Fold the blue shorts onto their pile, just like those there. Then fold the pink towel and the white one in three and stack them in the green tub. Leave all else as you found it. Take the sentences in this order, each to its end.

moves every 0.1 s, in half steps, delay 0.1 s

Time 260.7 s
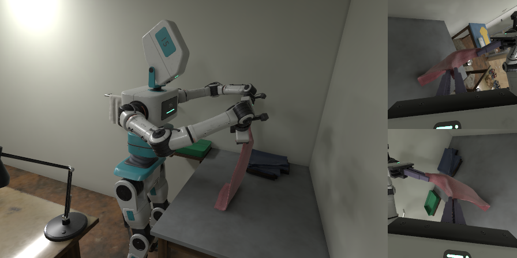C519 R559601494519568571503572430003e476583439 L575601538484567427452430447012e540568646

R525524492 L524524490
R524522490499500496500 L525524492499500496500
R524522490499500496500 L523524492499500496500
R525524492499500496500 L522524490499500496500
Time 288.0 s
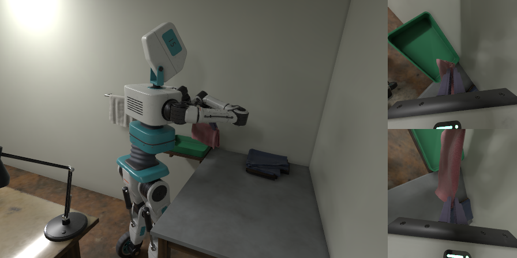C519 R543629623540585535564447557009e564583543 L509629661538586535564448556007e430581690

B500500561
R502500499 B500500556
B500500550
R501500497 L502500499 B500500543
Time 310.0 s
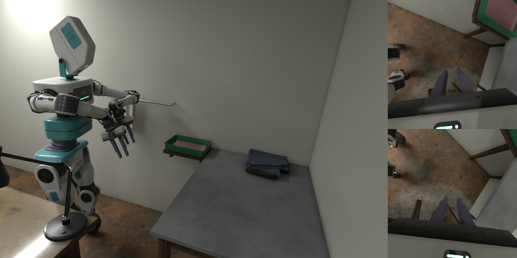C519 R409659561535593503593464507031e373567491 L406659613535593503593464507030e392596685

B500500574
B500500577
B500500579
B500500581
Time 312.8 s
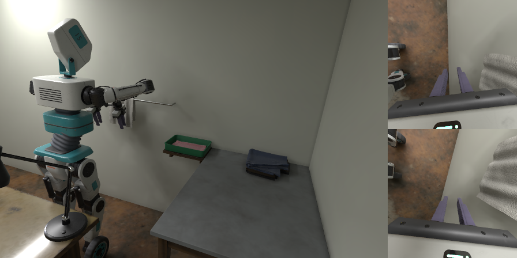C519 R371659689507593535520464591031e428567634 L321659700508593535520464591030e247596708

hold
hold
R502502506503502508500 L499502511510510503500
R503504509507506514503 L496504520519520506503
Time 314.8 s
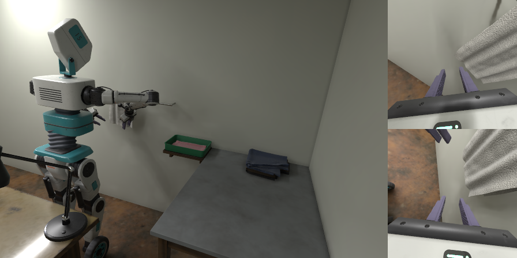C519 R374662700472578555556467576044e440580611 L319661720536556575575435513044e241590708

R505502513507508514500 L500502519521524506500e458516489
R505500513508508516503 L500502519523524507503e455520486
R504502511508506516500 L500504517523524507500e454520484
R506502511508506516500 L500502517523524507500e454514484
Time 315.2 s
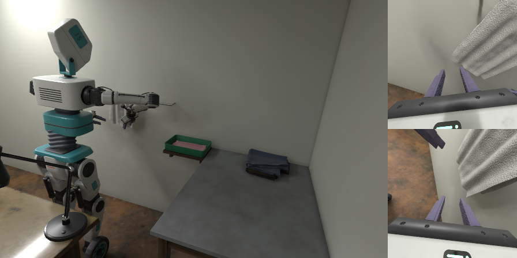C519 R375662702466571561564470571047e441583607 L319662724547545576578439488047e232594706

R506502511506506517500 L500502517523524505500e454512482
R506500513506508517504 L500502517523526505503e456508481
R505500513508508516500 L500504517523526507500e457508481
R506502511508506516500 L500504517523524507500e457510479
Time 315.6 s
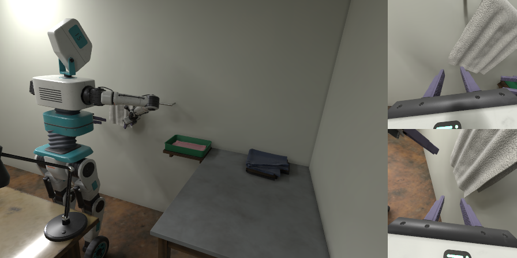C519 R376662705461564566571476566051e441586604 L319662728559534573576447463050e222596702

R506502511508506516500 L499502515523524505500e461510478
R506502511508506516503 L499502515521524506503e465508478
R506502513508508516500 L499504515522524507500e468508479
R506500513508508516500 L499502515523524507500e472510480
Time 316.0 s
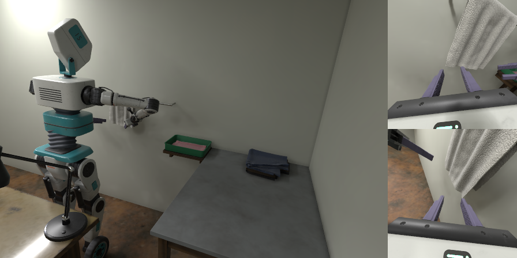C519 R378663707457555572577481561054e441590602 L319663731570526566570459441053e214598697

R506500511506506517500 L499504515523524507500e482500489
R506500513508506516503 L499504515523524505503e490496495
R506502513508508516500 L501502515523526505500e492500494
R508502512508508516500 L498504511523526507500e491504492
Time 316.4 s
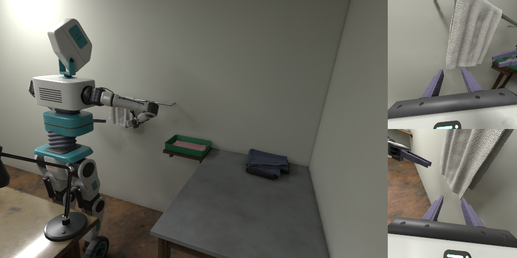C519 R379663710454545576582488556057e440596600 L318664735581519556559474423056e210599695

R508498510508506516500 L498504513523524507500e497502497
R508500512508506516503 L498506513522524507504e506498504
R506500513508508516500 L500506513523524507500e512492511
R506502511505506515500 L499504511521522506500e514496510
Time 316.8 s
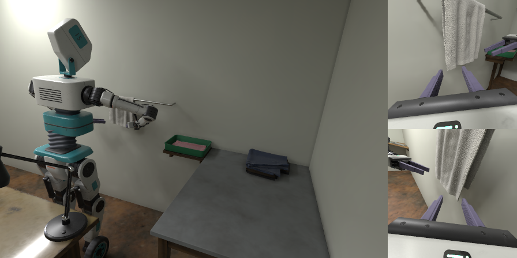C519 R380663713453535581586496551060e439602598 L318665738589515543544492411060e209599694

R506500506503504509500 L500502506512514504500e506498504
hold
hold
R500500500
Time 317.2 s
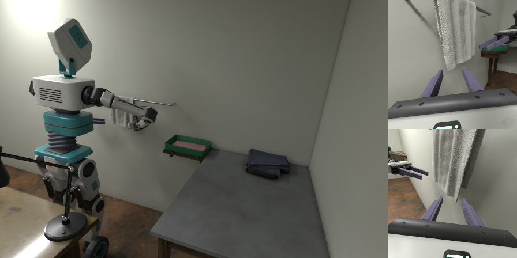C519 R381663714453531583587500549060e438605598 L318666739592514536537500407060e211599695

R499502503
R496506512 L510502505
R493508523 L523504511
R491510529 L528506514
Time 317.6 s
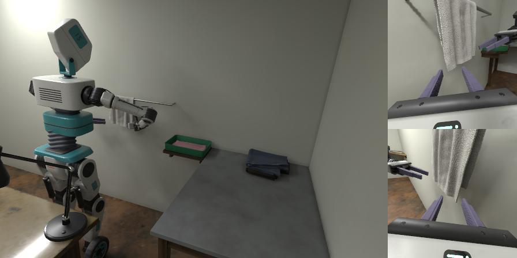C519 R381664715453531583587500549060e438605599 L319666739592514536537500407060e212599696

R491512530 L526506514
R491512529 L527504512
R491510529 L527504512500500500497
R493510528 L527506512
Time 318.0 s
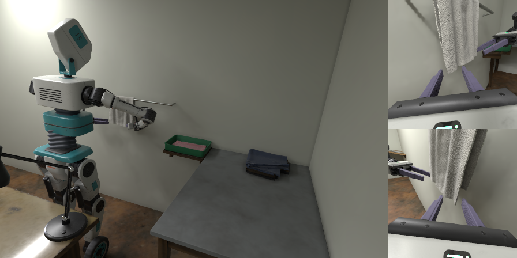C519 R378666722453531583587500549060e436608605 L325667742592514536537500407060e217601698

R493510530 L525506512
R491510529 L526504514500500500497
R490510527 L525504512
R495508516 L517502507
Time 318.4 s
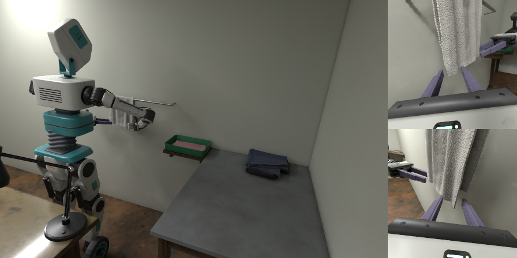C519 R376668728453531583587500549060e433610611 L331668745592514536536500407057e222603700

hold
hold
R500498500500500500478 L500500500500500500481
hold
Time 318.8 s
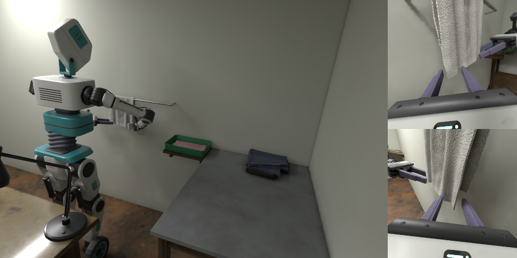C519 R376669729453531583587500549060e432611613 L332668746592514536537500407048e224604700

R500500500
hold
hold
hold
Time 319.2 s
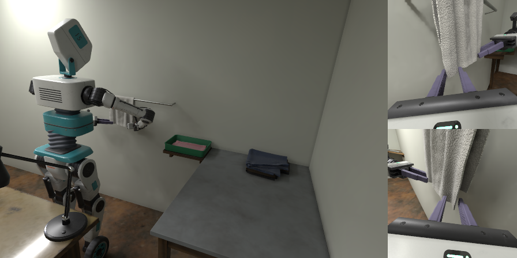C519 R376669730453531583587500549038e432611613 L333668746592514536537500407038e224604700

R500500500500500500480 L500500500500500500480
hold
hold
hold
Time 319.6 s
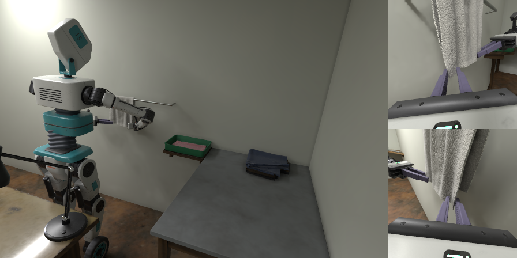C519 R376669730453531583587500549018e432611613 L333668746592514536537500407018e224604700

hold
hold
hold
hold
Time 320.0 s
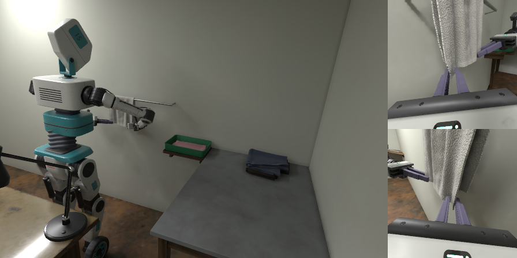C519 R376669730453531583587500549018e432611613 L333668746592514536537500407018e224604700

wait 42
R500500500500500500482 L500500500500500500491
L500500500500500500491
L500500500500500500491
hold
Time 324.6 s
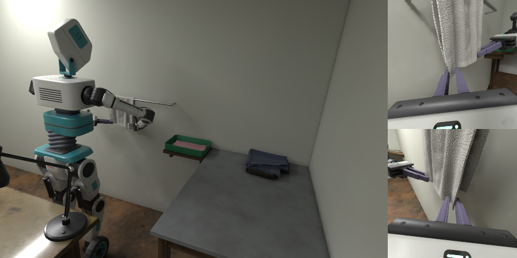C519 R376669730453531583587500549017e432611613 L333668746592514536537500407017e224604700

L500500500500500500495
hold
hold
hold
hold
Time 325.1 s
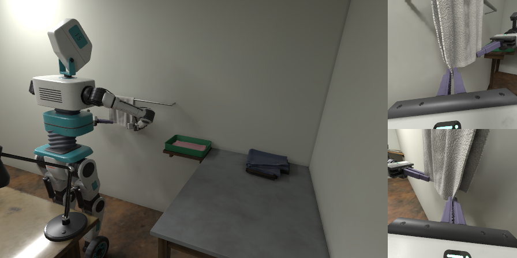C519 R376669730453531583587500549003e432611613 L333668746592514536537500407009e224604700

hold
hold
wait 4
Le487518487
Le478530478
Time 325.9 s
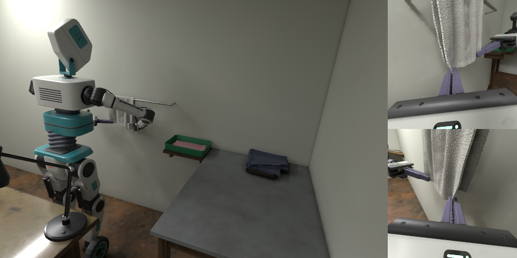C519 R376669730453531583587500549003e432611613 L333668746592514536536500407003e224604700

Le477532476
Le482530479
Le484528478
Le486528477
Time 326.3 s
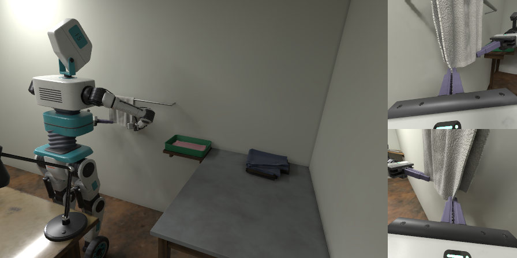C519 R376669730453531583587500549003e432611613 L333668746592514536536500407003e219610696

Le488526479
L499500498e488526479
R494496483494500502500 L492498484496500501500e478514480
R485490463489500504500 L485494463489500504500
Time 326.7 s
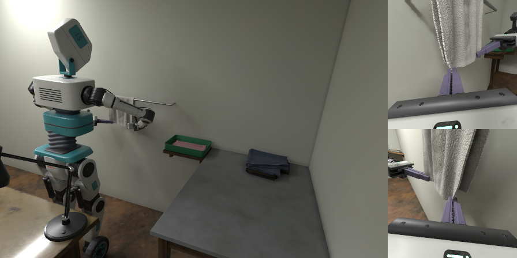C519 R376669729453531583587501549003e432611613 L332668746592515536537500407003e217616691

R481488450485500505500 L481488450485500505500
R479488446484500508500 L481490443483500506500
R479486446482500508500 L480488448481500506500
R479480450482498508500 L482480453483500506500
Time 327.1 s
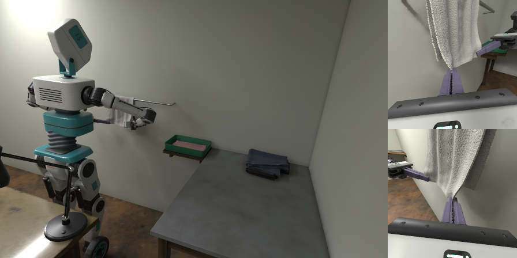C519 R372666718452538579587510548003e435609606 L328666735591523534537490408003e208615686

R480476454483498506500 L482476453483502506500
R480476454483500506500e512468481 L484476453483502506500
R480476454484500508500e512466481 L486476452483500506500
R481476456484500508500 L484474453483500506500
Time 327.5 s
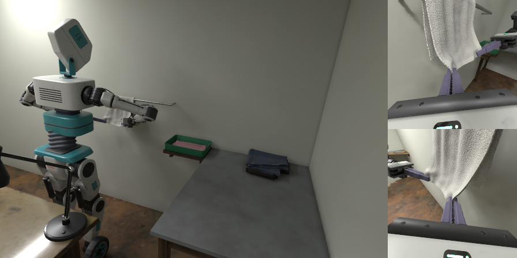C519 R368661708450546573586520546003e438603600 L324661725590531531538480409003e200612680

R482474460482498508500 L484474459483500506500
R485472469482498508500 L490470470483500506500
R490472476481500506500 L492470475483500506500
R490472476483500506500 L492470475483500506500
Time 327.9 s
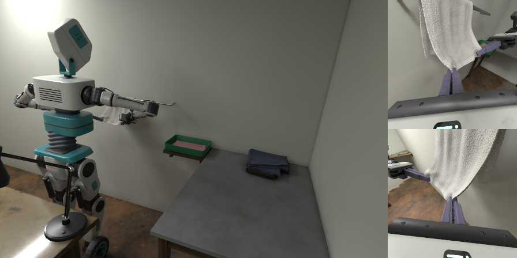C519 R365655700447553566585531543003e441594597 L321655716588539526539470413003e194614671

R489472474484500508500 L492470475484502508500
R489472474484500508500 L492470475483502506500
R490470476483500506500 L492470475483500506500
R487470475481498506500 L492470475483500506500
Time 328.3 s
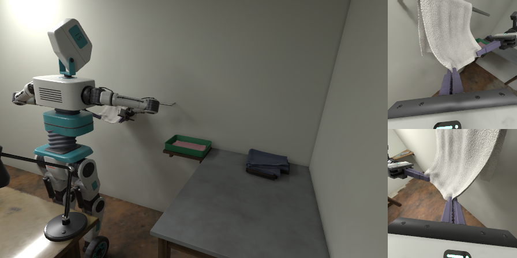C519 R363649694445558560583540538003e442589595 L319649711586547520540461417003e192608671

R490468478482500508500 L492466477481500506500
R493464486484500508500 L494464483481500506500
R495462487483500506500 L495460487483500506500
R495460487483500506500 L495460487483500506500
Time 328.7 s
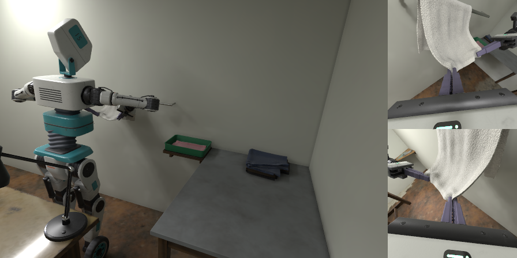C519 R361641690442563552581549532003e442586594 L318641707584553514543452423003e190604672

R493460486484500508500 L495460487484500508500
R493460486484500508500 L495460485484502508500
R494460487484500508500 L495460485483502506500
R494460487482500508500 L495460487483500506500
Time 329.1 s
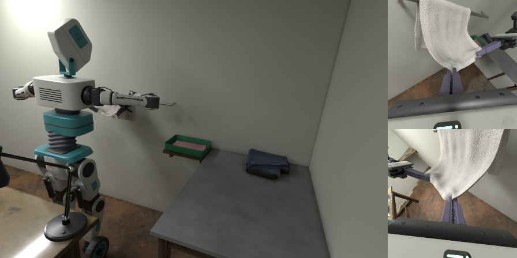C519 R360633687439566543579556526003e443583595 L317632703581559506545446429003e191601675

R496458489483500506500 L496458489485500505500
R497456492487498505500 L497456492487500505500
R498456494489500506500 L498456494487500505500
R499456496487500506500 L499456496487500505500
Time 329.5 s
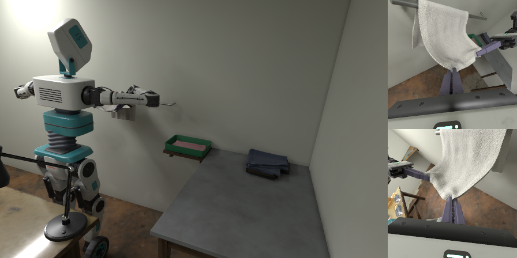C519 R359623685436568535576562519003e442580597 L316623701578562500548440436003e193599678

R499454496487500505500 L499454496489500504500
R496454495489500504500e496478514 L498454494489500504500
R496456495489500506500 L498454494489500504500
R498456494489500506500 L498454494489500504500
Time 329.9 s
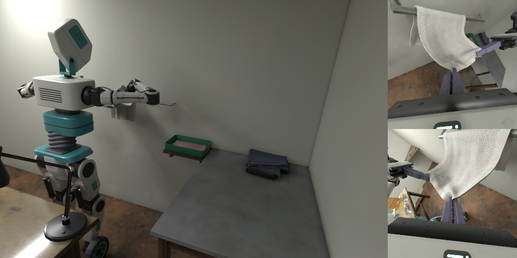C519 R359613684433568529574566513003e442577600 L315613700576564494550436441003e197598683

R499454496491500503500 L501454496491500503500
R499450496492500503500 L501452497492500503500
R497450497494500502500 L499450496494500502500
R499450498495500504500 L499450496496500501500
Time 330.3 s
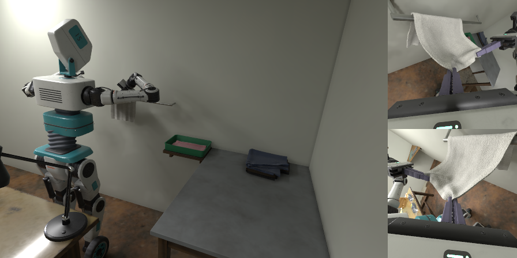C519 R358603683432569525572569509003e442574602 L315603699575566490551433446003e201596689

R499450498 L499450498496500501500
R499450496496500501500 L499450498494500502500
R499450496494500502500 L499450496494500502500
R499450496 L499450496496500501500
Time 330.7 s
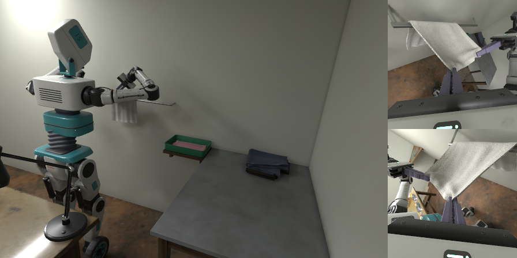C519 R358592682431568523571570507003e441570605 L315592698574566488552432448003e206593693

R497450497496500501500 L499450498496500501500
R499452498494500502500 L499452498496500501500
R499466498 L499466498
R500486500 L499486498497500499500
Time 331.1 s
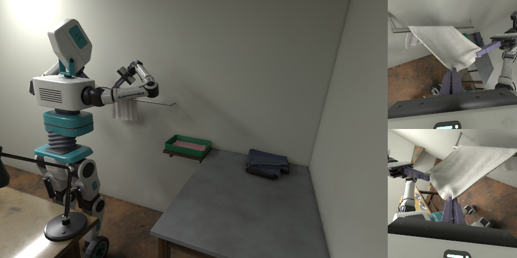C519 R358581682430568520570571505003e439566608 L314581698573567486553432450003e211588698

hold
hold
hold
R499480498 L502480499
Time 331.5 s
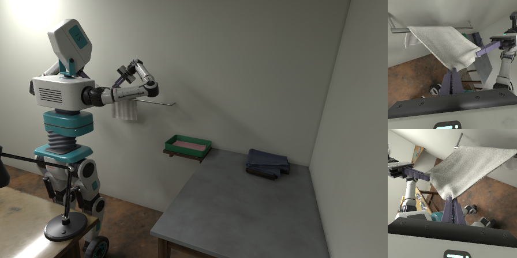C519 R358580681430568520570571505003e439566609 L314580698573566485552431450003e211587698

R499460496e496478501 L499460498
R499452496 L499452496501500502500
R499452496 L499452496
R499452496 L499452498
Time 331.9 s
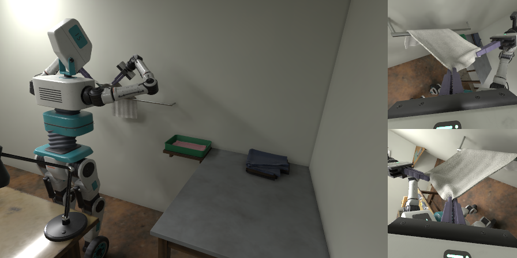C519 R358572681430568520570571505003e438562609 L314572697573567485553431450003e214583700

R499452498 L499452498
R497452497 L499452496
R497452497 L499452496
R499452496 L499452496
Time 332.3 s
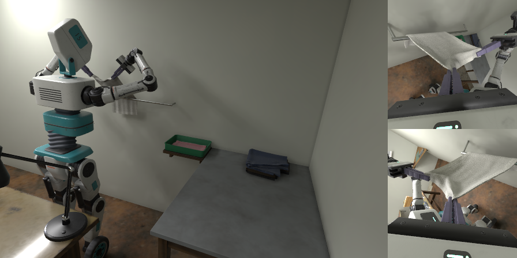C519 R357562680430568520570571504003e436557612 L314562697573567485553431450003e218577702

R499452498 L499452496
R499450498 L499450498
R499448498500502500500 L500450500
R500448500 L502448499
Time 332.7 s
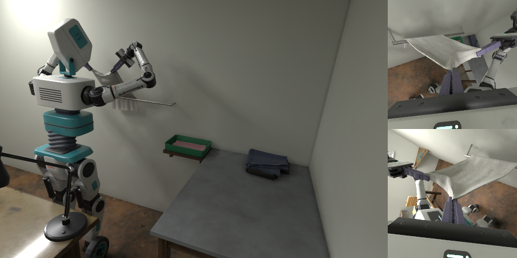C519 R357551680430568520570571504003e434552615 L314551696573567485553431450003e223569704

R500448500 L502448499
R500448500 L500448500
R500450500e480468509 L500448500
R498448501e479466507 L500448500
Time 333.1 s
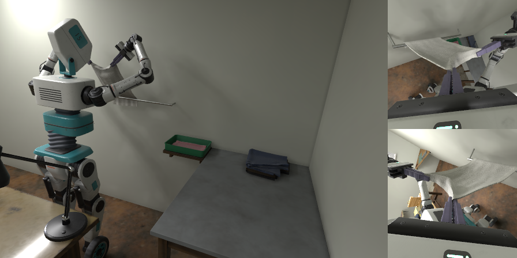C519 R357539680430568520570571504003e430546618 L314539696573567485553431450003e228561704

R500448500 L499448498e511456490
R499448498 L499448498e505450484
R497448499 L500448500e507454483
R498448501 L500448500e509454482
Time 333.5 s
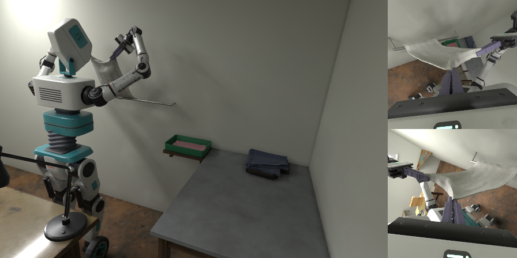C519 R357528679430568520570571504003e425539620 L314528696573567485553431450003e231551702

R500448500 L500450500e507454478
R500448500 L500448500e511454477
R500452500 L500452500e514458478
R500470500 L502470499e508474487
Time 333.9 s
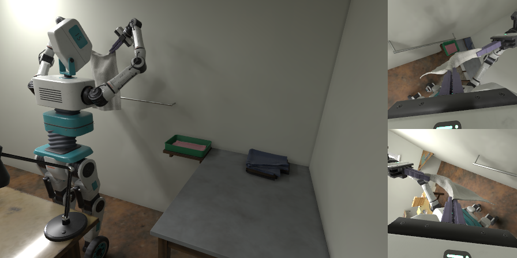C519 R357516679430568520570571504003e418532623 L314517696573567485553431450003e234541697

L500490500
hold
hold
hold
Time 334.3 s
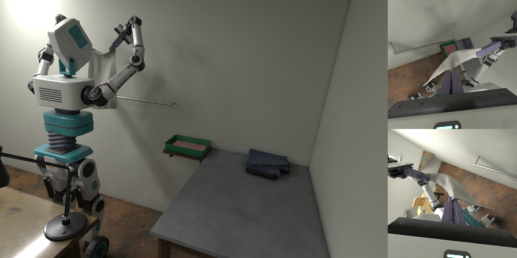C519 R357514679430568520570571504003e415529623 L314514696573567485553431450003e235537696

hold
hold
hold
hold
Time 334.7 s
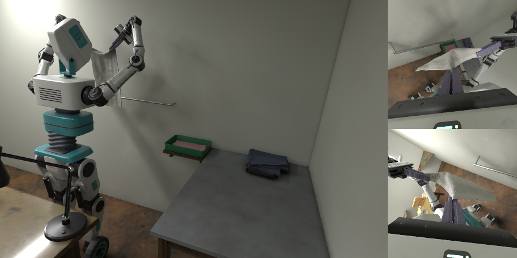C519 R357514679430568520570571504003e415529623 L314514696573567485553431450003e235537696

hold
hold
hold
hold
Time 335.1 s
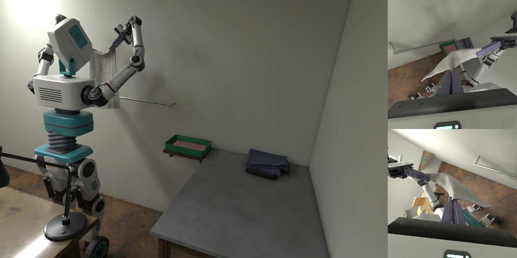C519 R357514679430568520570571504003e415529623 L314514696573567485553431450003e235537696

hold
hold
hold
hold
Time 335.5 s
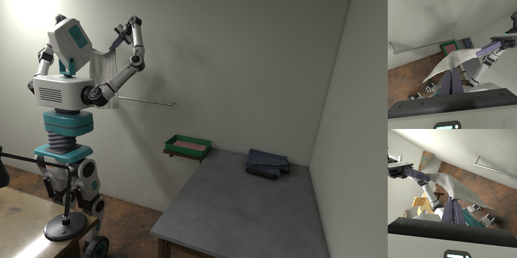C519 R357514679430568520570571504003e415529623 L314514696573567485553431450003e235537696

hold
hold
hold
hold
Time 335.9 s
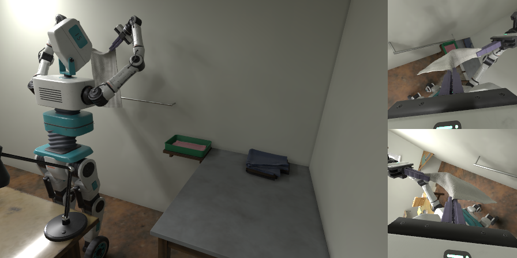C519 R357514679430568520570571504003e415529623 L314514696573567485553431450003e235537696

hold
hold
hold
hold
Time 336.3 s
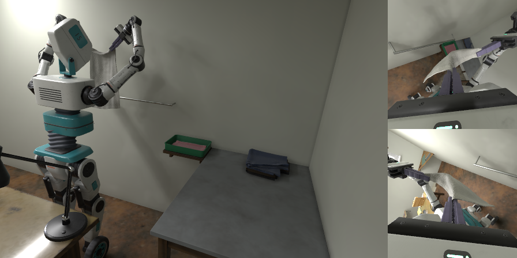C519 R357514679430568520570571504003e415529623 L314514696573567485553431450003e235537696

hold
hold
hold
B500500498
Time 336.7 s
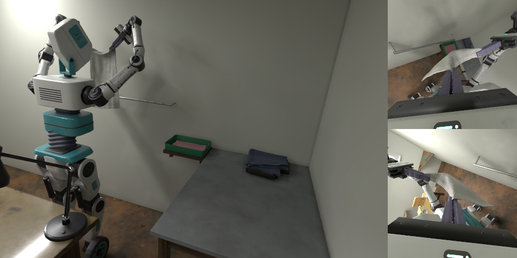C519 R357514679430568520570571504003e415529623 L314514696573567485553431450003e235537696

B500500493
B500500486
B500500478
L502500499 B500500471
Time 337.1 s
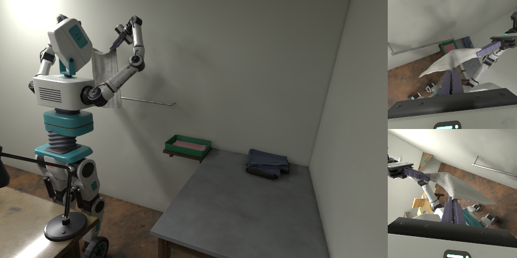C519 R359514678431568522571571502003e415529621 L316514696572567483551431449003e237537697

R502500499 B500500464
L502500499 B500500457
B500500451
B500500445
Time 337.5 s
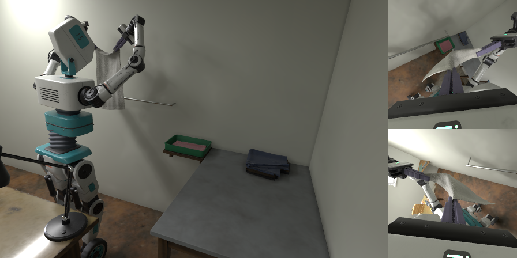C519 R368514671434568531570571494003e417529609 L328514693570567475545431443003e248537704

B500500440
R501500497 L501498497 B500500435
B500500430
L502500499 B500500426
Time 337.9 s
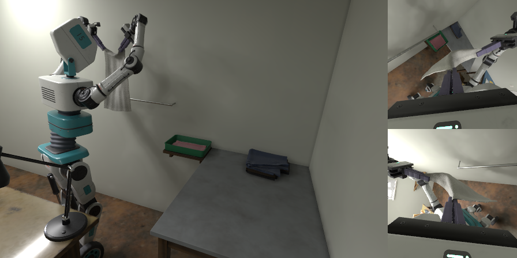C519 R381514657441568542568571481003e417529588 L345514687564567462534431436003e267537712

B500500423
L500500500 B500500421
B500500419
B500500418
